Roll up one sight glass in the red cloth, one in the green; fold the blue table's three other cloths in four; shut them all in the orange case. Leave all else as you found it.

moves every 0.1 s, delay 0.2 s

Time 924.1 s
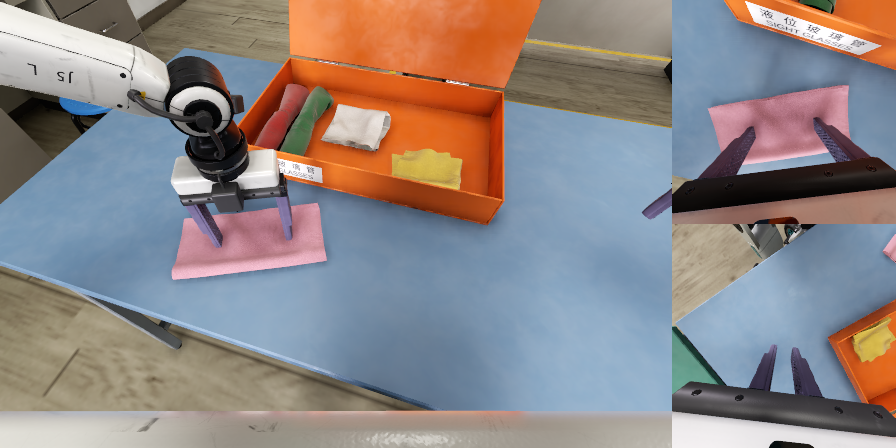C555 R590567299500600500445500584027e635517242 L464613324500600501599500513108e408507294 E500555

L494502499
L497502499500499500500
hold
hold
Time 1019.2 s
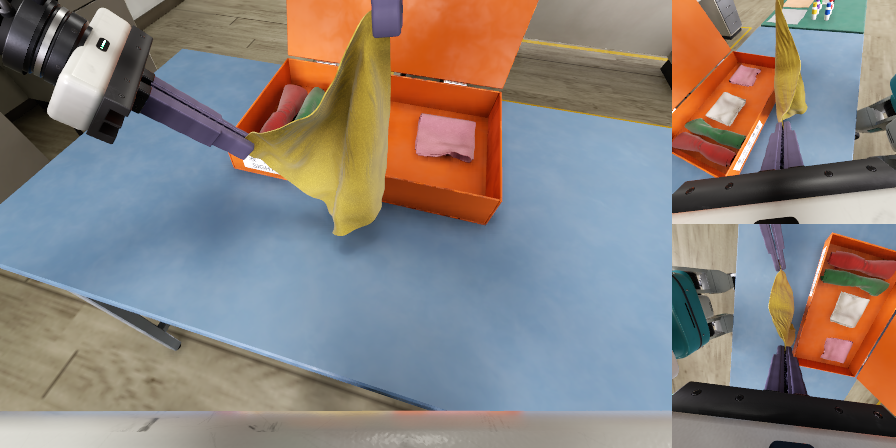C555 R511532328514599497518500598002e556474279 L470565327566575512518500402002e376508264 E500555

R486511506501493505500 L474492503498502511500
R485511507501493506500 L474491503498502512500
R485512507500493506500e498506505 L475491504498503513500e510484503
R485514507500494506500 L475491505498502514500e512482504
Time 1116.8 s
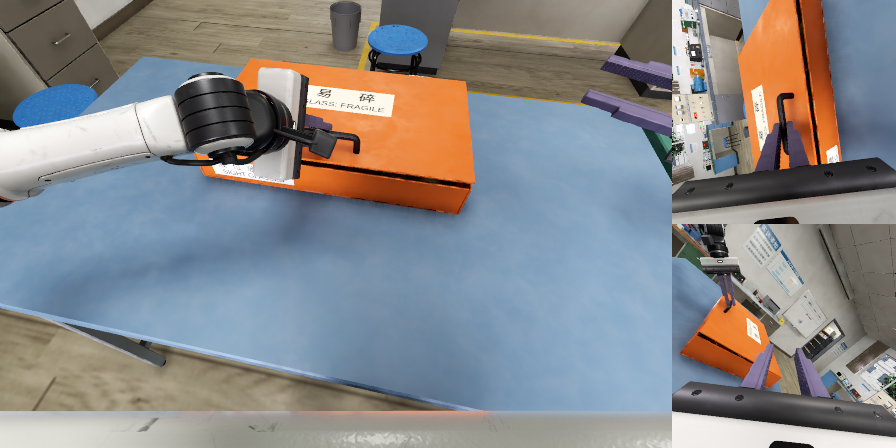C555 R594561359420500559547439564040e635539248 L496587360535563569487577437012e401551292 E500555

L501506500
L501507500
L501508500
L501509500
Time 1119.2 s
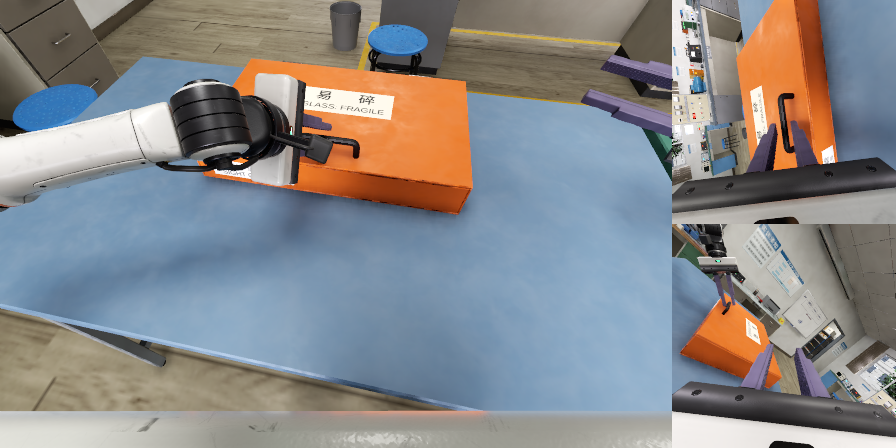C555 R594561359420500559547439564040e635539248 L495587358536563569488576436026e399552292 E500555

L493489490
L492488489500500500509
L491485488
L489481487500500500505
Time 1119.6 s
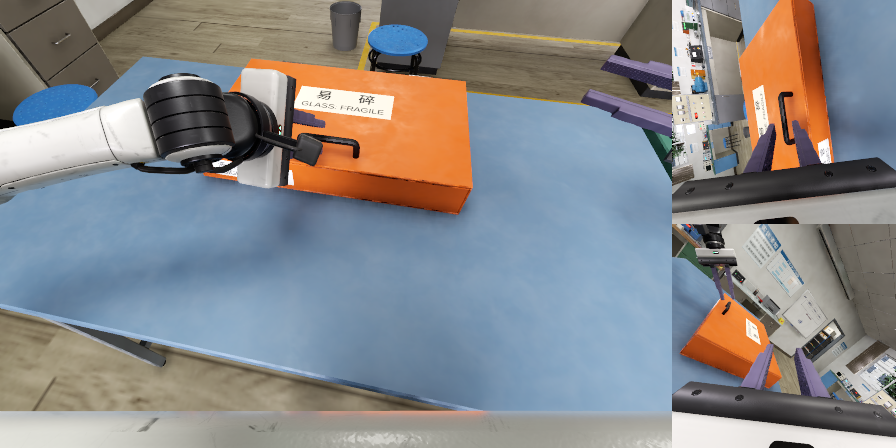C555 R594561359420500559547439564040e635539248 L492583354535563569488576437035e396550290 E500555

L488478487
L487477487500500501503
L486478487500501501500
L484479487500502500503
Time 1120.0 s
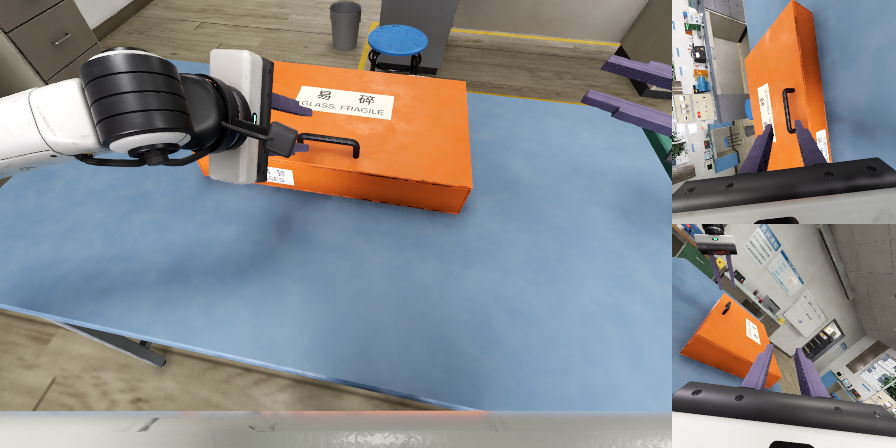C555 R594561359420500559547439564040e635539248 L487574348535563569488577437043e392546287 E500555

L481481487500504500500
L479482487500506500503
L478483487500508500500
L478484487500508500500
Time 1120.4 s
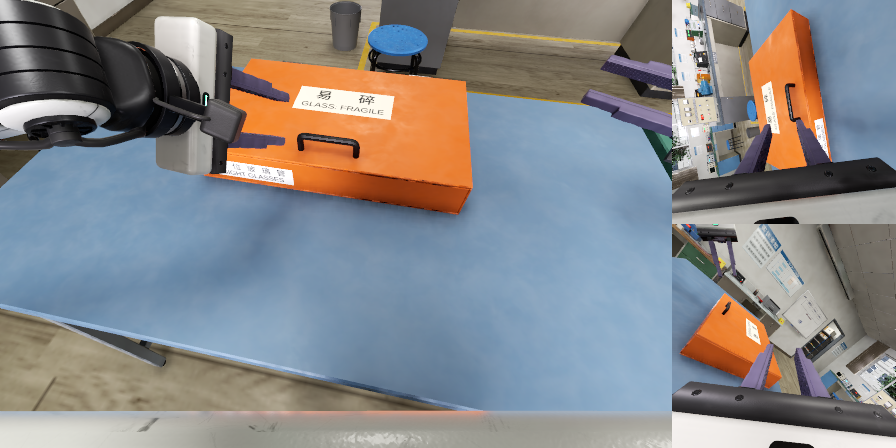C555 R594561359420500559547439564040e635539248 L480566343538563568484577438049e384541282 E500555

L478485488500508500500
L480486490499507500500
L485489492499505500500
L491493495500504500500
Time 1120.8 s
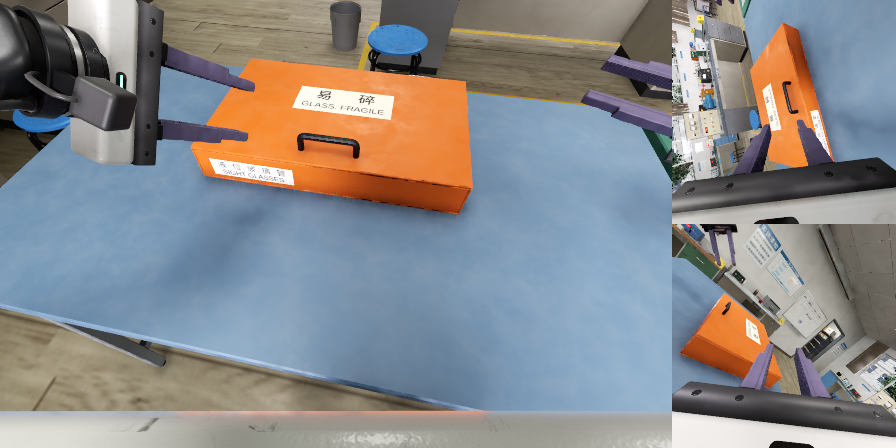C555 R594561359419500559547439564040e635539248 L470559337546563563477577440049e373536268 E500555

L496497498
hold
hold
hold
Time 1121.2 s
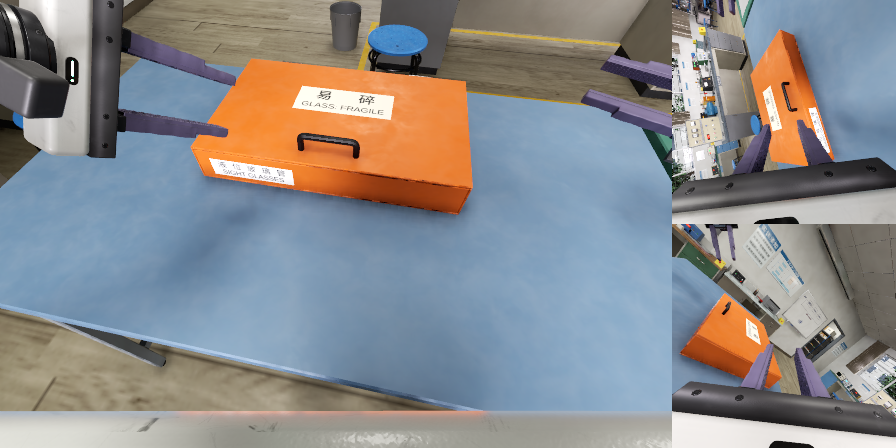C555 R594561359420500559547439564040e635539248 L467556335549563561474577441049e370535261 E500555

hold
hold
hold
hold
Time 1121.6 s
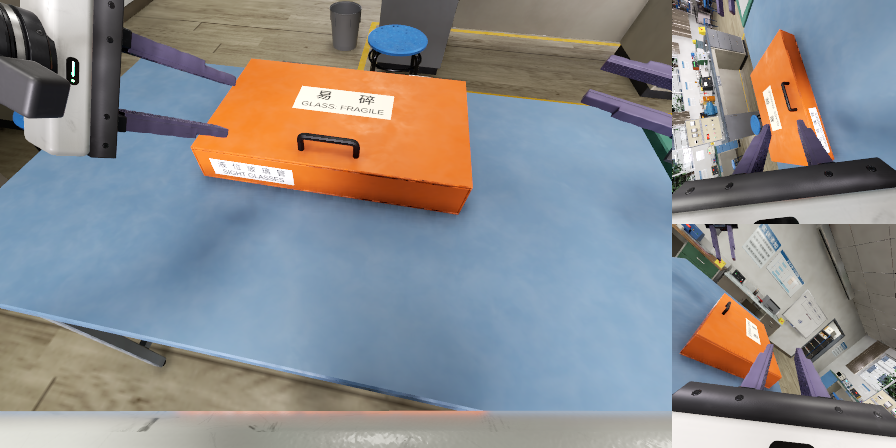C555 R594561359420500559547439564040e635539248 L467556335549563561474577441049e370535261 E500555

hold
hold
hold
hold
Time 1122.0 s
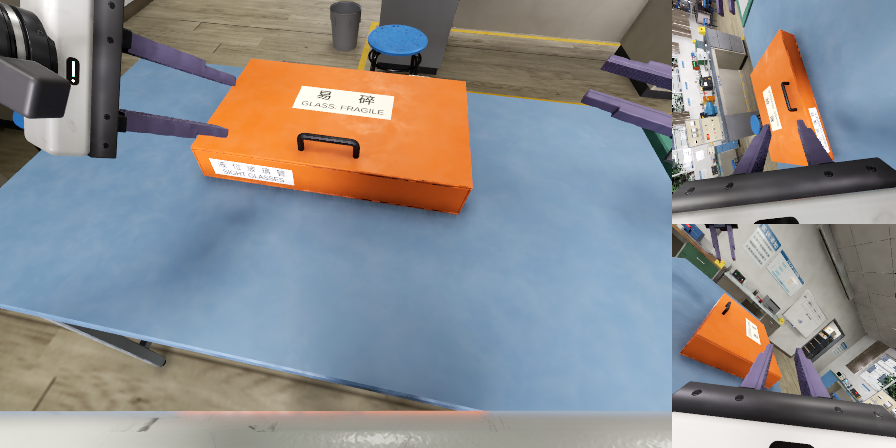C555 R594561359420500559547439564040e635539248 L467556335549563561474577441049e370535261 E500555

done
